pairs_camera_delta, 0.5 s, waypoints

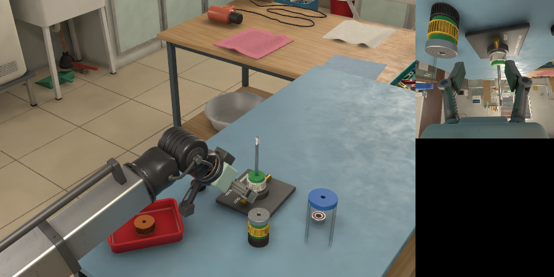R 67 109 1094, 49 39 78, -69 -37 62, 66. Base. Camera 788, -4 -84 -54

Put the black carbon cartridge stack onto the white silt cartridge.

position x=+3 y=+46 z=-74 rotation rx=+0.1 ry=+1.1 rz=+0.8 | base forward=+0 left=+1 turn_left=+0.0
